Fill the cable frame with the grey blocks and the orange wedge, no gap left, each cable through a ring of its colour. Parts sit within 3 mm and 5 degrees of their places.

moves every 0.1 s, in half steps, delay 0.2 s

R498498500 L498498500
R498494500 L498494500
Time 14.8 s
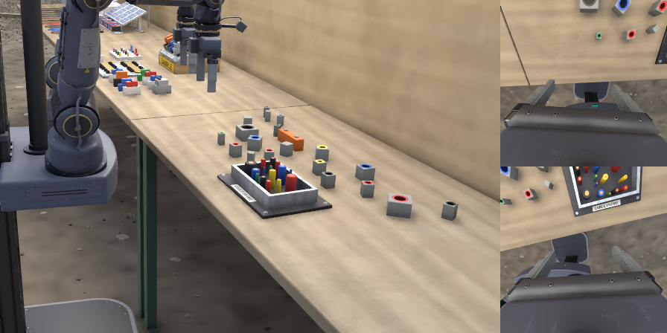C521 R475603663500600500530500405110e412539616 L455612751500600500530500405110e379538762

R498480500e500482500 L498480500e500482500
R498464500e500464500 L498464500e500464500
R498452500e500456500 L498452500e500456500
R496450499e500460500 L498450500e500458500
R498454500e500460500 L498454500e500458500
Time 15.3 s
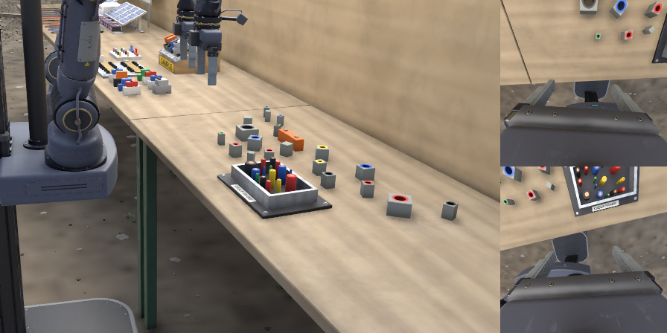C521 R475597663500600500530500405110e412535616 L455606751500600500530500405110e379534762

R498462500e502460500 L496462499e500460500
R498472502e502460500 L498472500e502460500
hold
hold
hold
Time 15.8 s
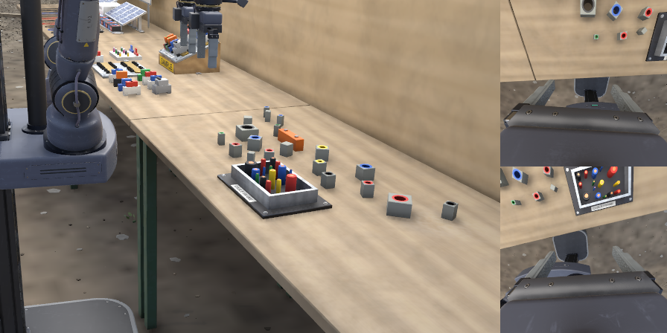C521 R475587663500600500530500405110e412524616 L455596751500600500530500405110e379523762

R498496500
L496496499
hold
B503495500
B509488499
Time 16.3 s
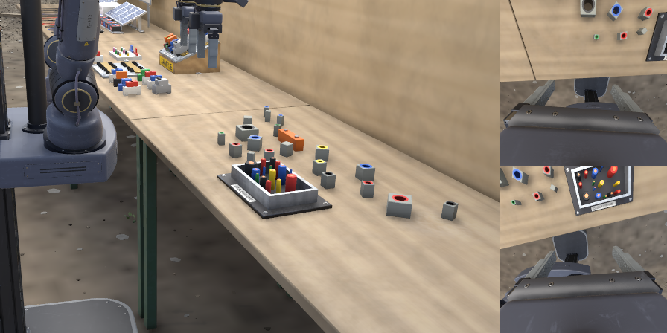C521 R475587663500600500530500405110e412523616 L455596751500600500530500405110e379523762

B515480499
B521472499
B526464498
B530459497
B534454497
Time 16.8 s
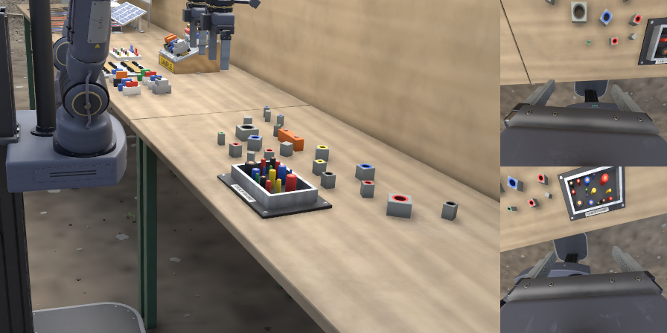C521 R485587656500600500530500404110e420523610 L465596743500600500530500405110e387523756

B536451498
B539447497
B540446497
B540445497
B539445497
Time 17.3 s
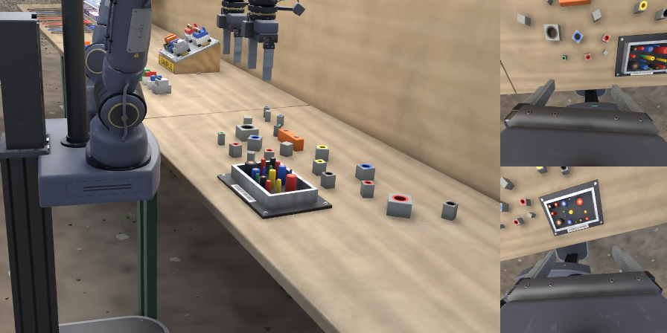C521 R514587632500600500528500404110e451523586 L496596720500600500528500404110e420523732

B537448497
L496498501 B536452497
B532457498
B528462498
B523468498
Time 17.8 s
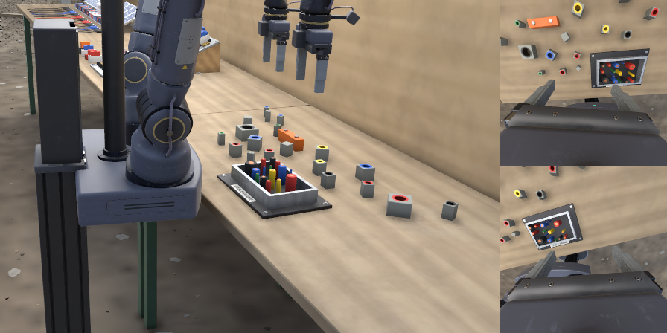C521 R539587611500600500527500404110e472523569 L521596700500600500528500404110e443523715

B517476499
B512484499
B506492500
hold
hold
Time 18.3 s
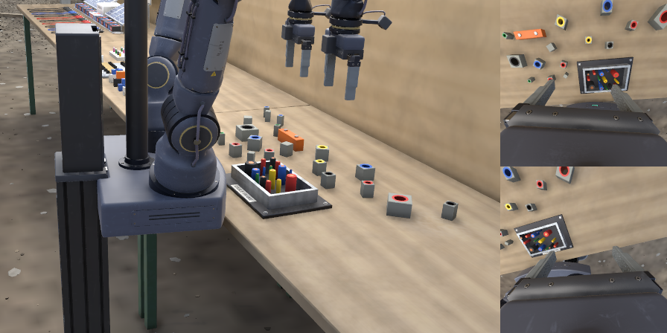C521 R552587600500600500527500404110e487523556 L535596689500600500527500404110e458523703

hold
hold
hold
hold
hold
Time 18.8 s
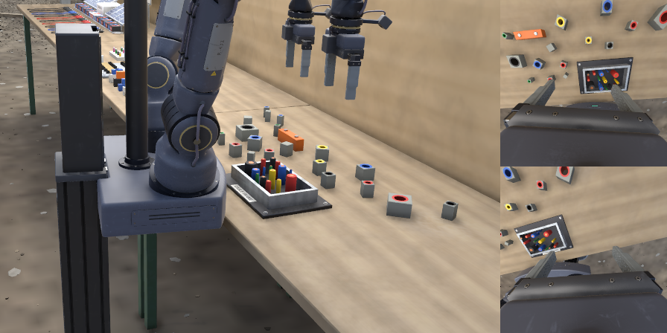C521 R552587601500600500527500404110e488523556 L535596689500600500527500404110e459523703

R505512505500502500467 L489498512
R515528509500506500500 L481500527
R524546515500508500500 L469500543
R531558518500510500500 L460498557
R538570524500512498500 L452498568
R544582527500516498500 L446500577
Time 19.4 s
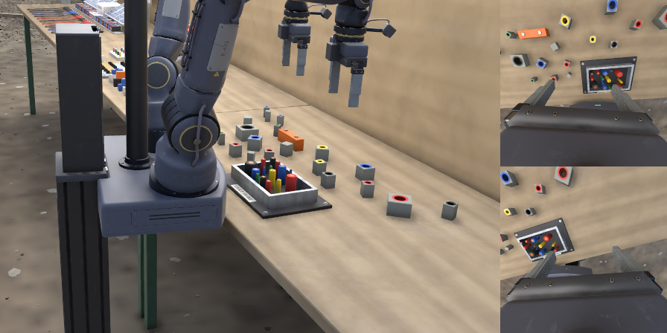C521 R556595603499600500523500403105e495524559 L530596696500600500527500404110e452522705

R546584527500516500500 L446498579
R546584527500514500500 L446498579
R548586528500514498500 L444498581
R548584528500516498500 L446498577
R548586528500516498500 L449498572
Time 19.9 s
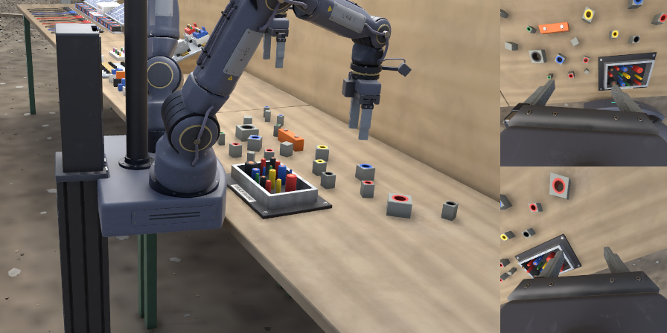C521 R569618611499600500509500400077e514530567 L516596717500600500527500404110e439523706

R548586528500516498500 L455500563
R546582525500516498500 L466498548
R550582528500516498500 L474498538
R557566531500514498500 L481498523
R564548537500514498500 L489498512
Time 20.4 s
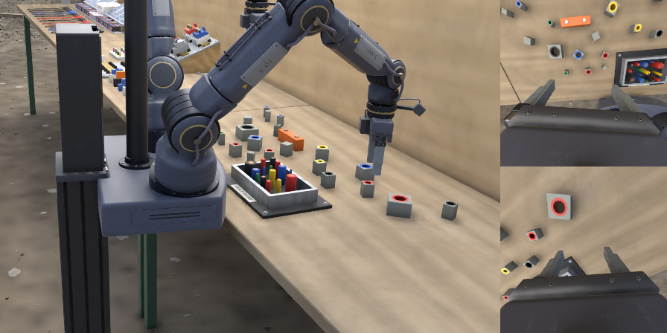C521 R581639618499600499495499400077e529540576 L505596733500600500527500404110e433523705

R566534537502514498500
R563526535502512500500
R546524525500508500500 L496500497
R529526518
R513520507500502498500
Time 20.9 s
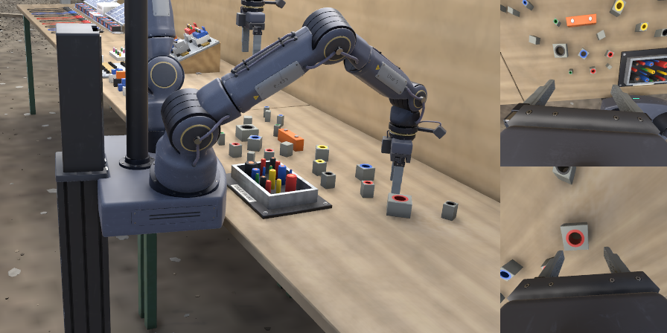C521 R598653627499600500482500402077e542556588 L503596737500600500527500404110e433523705

R502514500 L498498498
R498506498
hold
hold
hold
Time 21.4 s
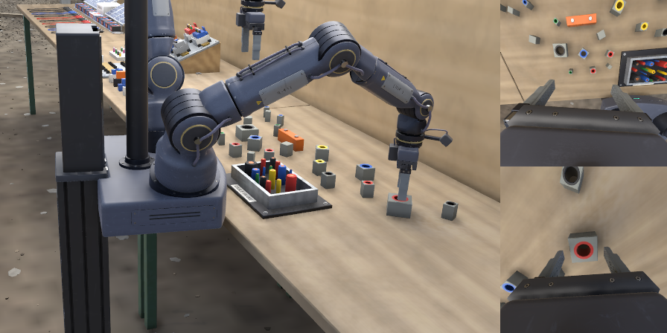C521 R602658630500600500480500402077e545562591 L503596737500600500527500404110e433523705

hold
hold
R496496497 L496498497
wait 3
R496518499
R496532501500500500476
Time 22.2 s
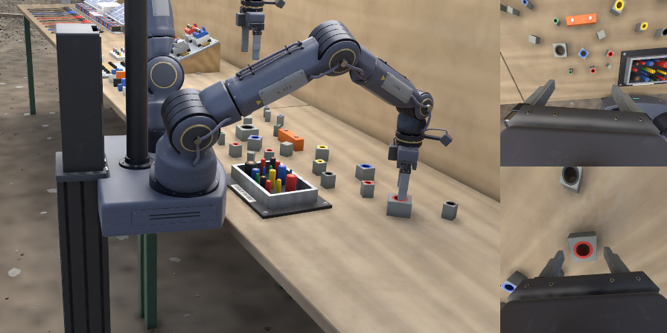C521 R602658630500600500480500402077e545561591 L503596737500600500527500404110e432523705

R496524499e509516496
R498508500e503508493
hold
hold
hold
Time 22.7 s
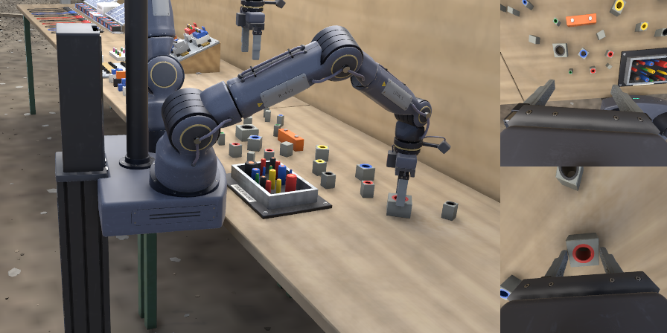C521 R602662630500600500480500402059e546564591 L503596737500600500527500404110e432523705

R498500498500500500490
R498500498500500500490
R498492498500500500490
R498476498 L498498498
R496452499500498500500
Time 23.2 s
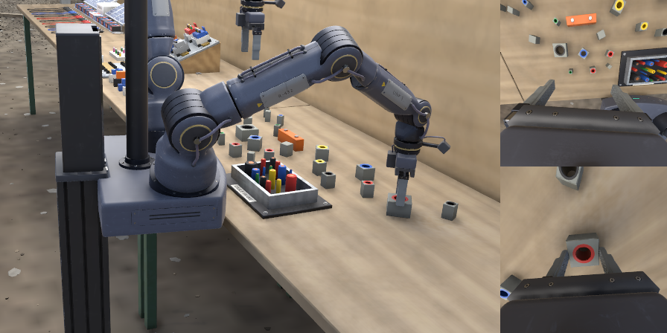C521 R602662630500600500480500402059e546564591 L503596737500600500527500404110e432523705

R494430501500494500500
R475424505500486500500
R445426512500480500500
R419444519500476500500
R402468522500472500500
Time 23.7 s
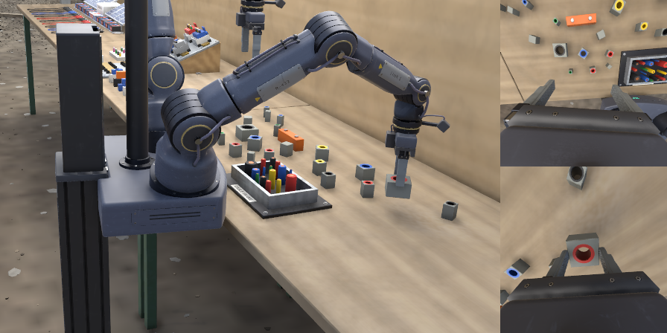C521 R598648631500600500487500401059e542556589 L503596737500600500527500404110e432523705

R398490523500472500500
R393496524502472500500
R393498524500474500500
R396498523500474502500
R395498524500474502500
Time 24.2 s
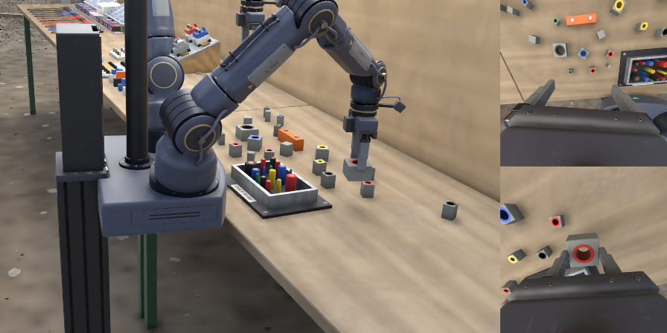C521 R571642637501600500513500401059e530541586 L503596737500600500527500404110e432523705

R396498523500474500500e475480501
R398500523500474500500
R411502519500478500500
R428506516500482502500
R445510512502488502500
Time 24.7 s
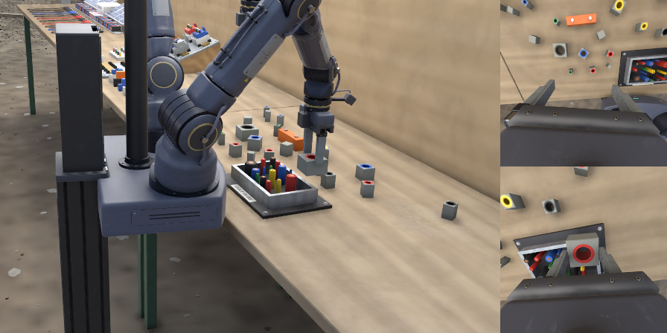C521 R541642644501600500538499408059e521534587 L503596737500600500527500404110e433523705

R464514505
R484514501
R496510499
hold
hold
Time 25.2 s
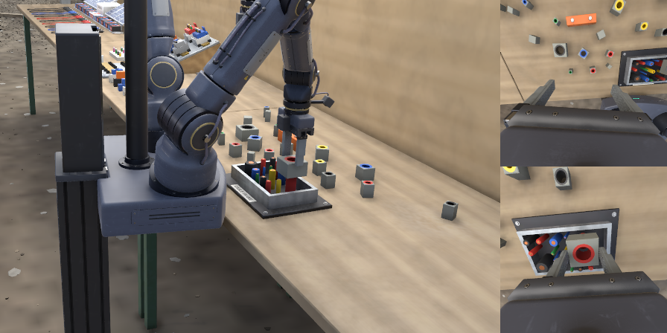C521 R533646646500600500543500410059e520533590 L503596737500600500527500404110e433523705

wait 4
R500500500
R500504500498500498500
R498508500
R498508498500500500500
R498508498
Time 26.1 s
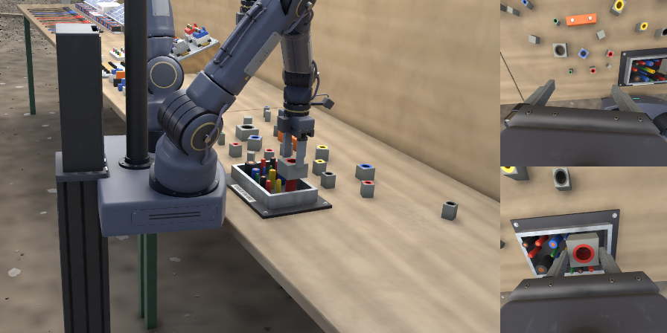C521 R533647646501600499543499410059e520534591 L503596737500600500527500404110e433523705

R498510498
R498510498
R498508498
R498508498
R498508498
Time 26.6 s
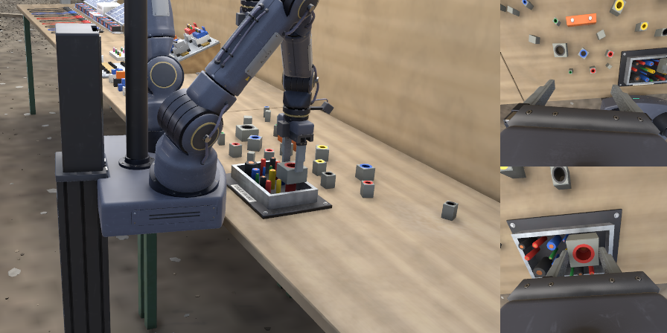C521 R533650646500600500543500410059e522535593 L503596737500600500527500404110e433523705

R500508498
R498508500
R498510500
R498510498
R498508498
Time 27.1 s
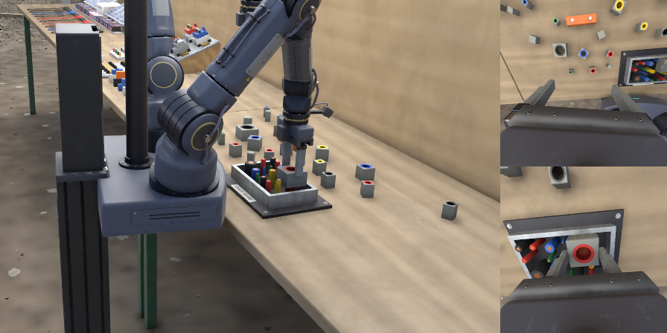C521 R533653646500600500543500410059e523536594 L503596737500600500527500404110e433523705

R498508498
R498508498
R498508498
R498510498
R498510498
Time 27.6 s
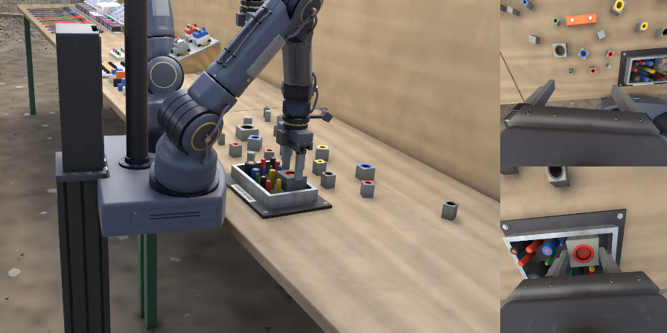C521 R533656646500600500543500410059e524537596 L503596737500600500527500404110e433523705

R498508500
R498508500
R498508498
R500508498500500500510
R500504498500500500505
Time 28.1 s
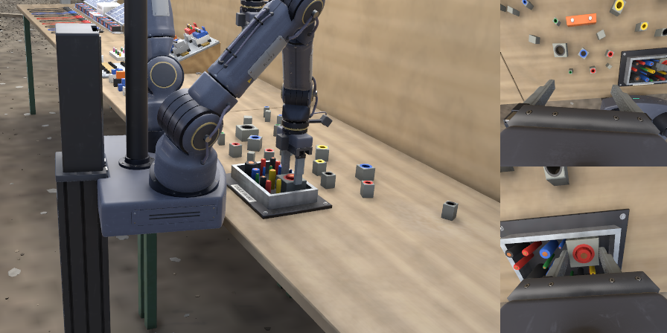C521 R533659646500600500543500410059e525539598 L503596737500600500527500404110e433523705

R498502498
hold
hold
hold
hold
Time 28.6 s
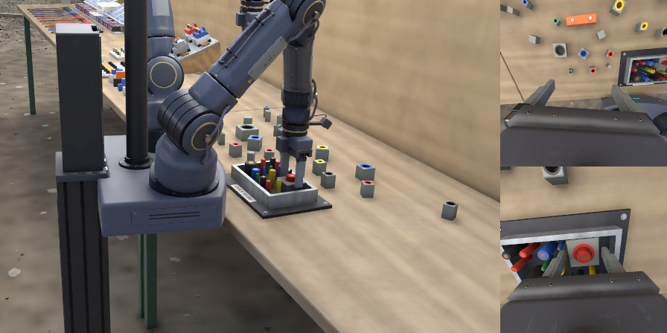C521 R533660646500600499543499410064e525539599 L503596737500600500527500404110e433523705

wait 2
R498484498
R500470502
R507462516
R518458534500500500483
R531468559
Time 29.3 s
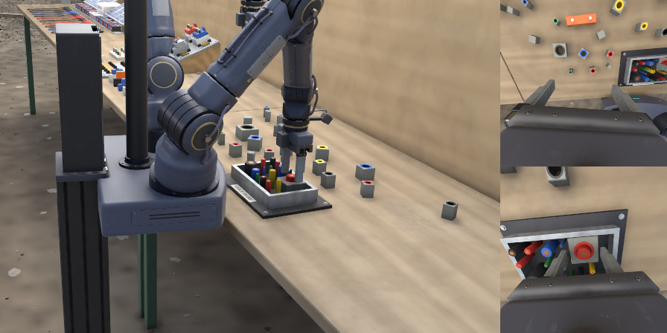C521 R534656647500600499543499410064e524538597 L503596737500600500527500404110e433523705

R541482581500502500500
R545492592
R546498590
R546500590502502498500
R546504590e521558561
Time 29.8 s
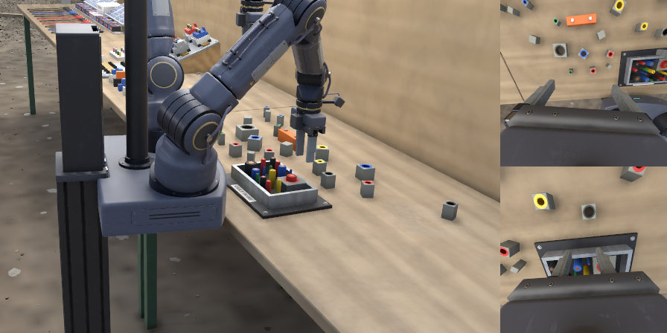C521 R545650669500600499542499409047e528545609 L503596737500600500527500404110e433523705

R541510581
R534518566500502500500
R524526545
R515528527502500498500
R508522514
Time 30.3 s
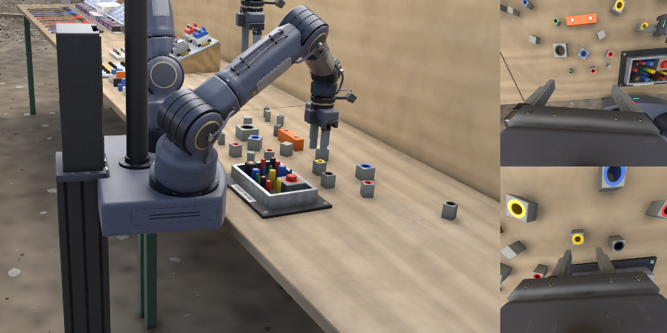C521 R555654690499600499540499409047e531561624 L503596737500600500527500404110e432523705

R504514503
hold
R498500498
hold
hold
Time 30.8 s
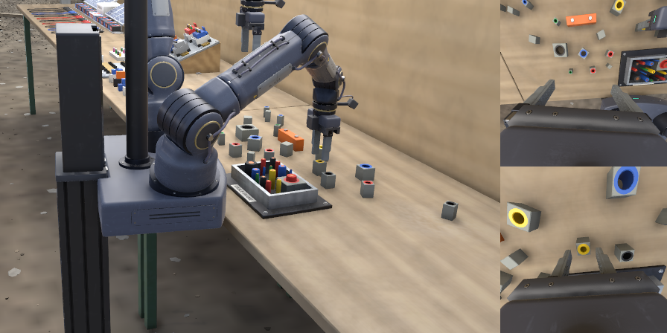C521 R556658692500600500541500409047e532564626 L503596737500600500527500404110e432523705

hold
R500516498
R500532498500502500476
R500526498
hold
R498500498
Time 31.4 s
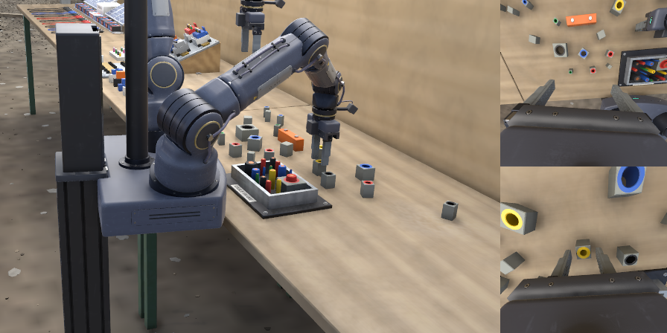C521 R557662692500600500540500408047e532566627 L503596737500600500527500404110e432523705

R498498498500500500480
hold
R498496498500500500490
R498484498500500500490
R498468498
R498448498
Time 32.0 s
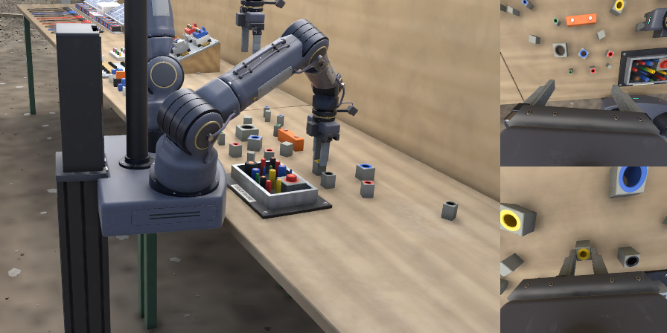C521 R557663692500600500540500408028e533566627 L503596737500600500527500404110e432523705

R494434491
R483426472
R469432449500498500500
R458454431
R454478420e489446433
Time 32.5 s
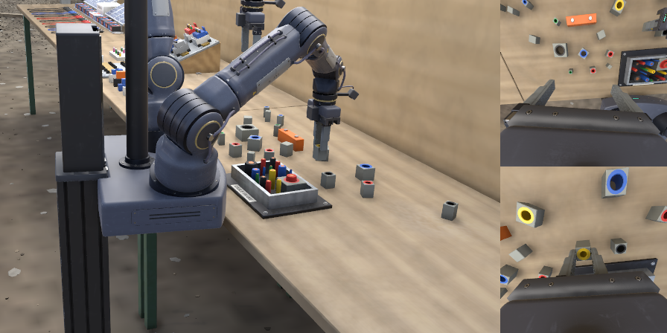C521 R555649690500600500540500408028e530557623 L503596737500600500527500404110e432523705

R450490413500498500500
R449496415
R449498415
R449500415500498502500
R449500415
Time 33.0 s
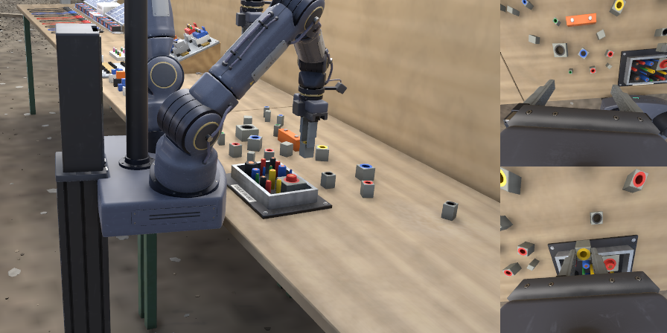C521 R543642669501600500541500409028e525541605 L503596737500600500527500404110e432523705

R449498415
R454500424
R460504435498498500500
R469508447
R479510463
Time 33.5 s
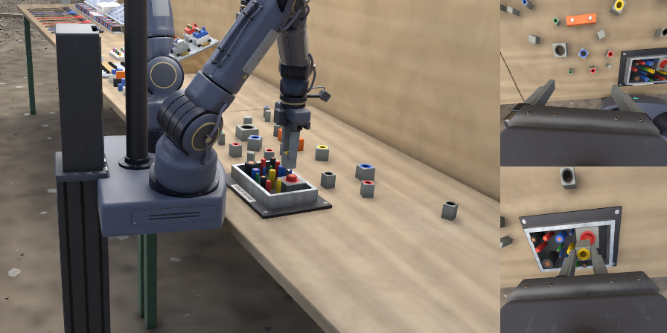C521 R529643645500600500543500409028e516530587 L503596737500600500527500404110e433523705

R488512479
R495510493
R498506498
hold
hold
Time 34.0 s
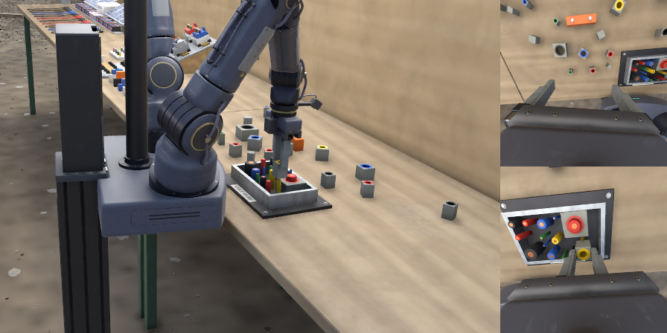C521 R525645638500600500543499410028e515530585 L503596737500600500527500404110e433523705

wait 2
R498500500
R498504500
R498508500502500500500
R498510500
R498510498
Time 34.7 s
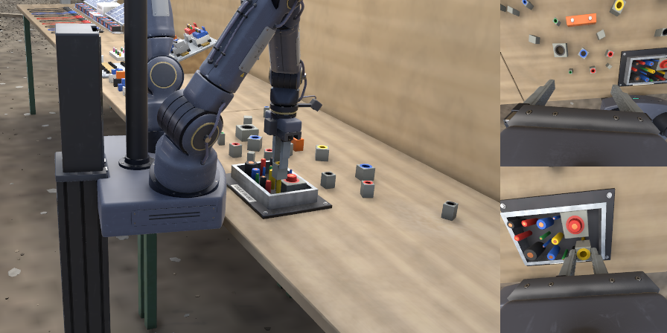C521 R525646638500600500543500410028e515530586 L503596737500600500527500404110e433523705

R498510498
R498510498
R498510500
R498508500
R498508498
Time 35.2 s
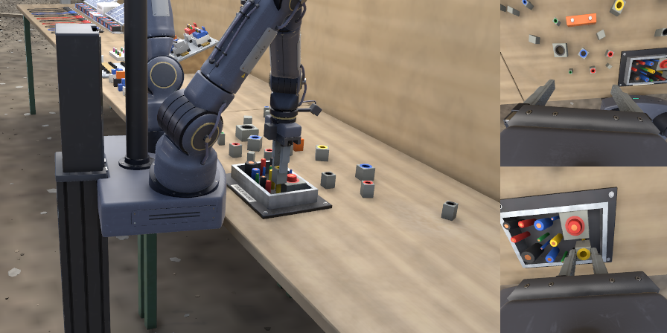C521 R525650638500600500543500410028e517531588 L503596737500600500527500404110e433523705

R498510498
R498510498
R498510500
R498510500
R498510498
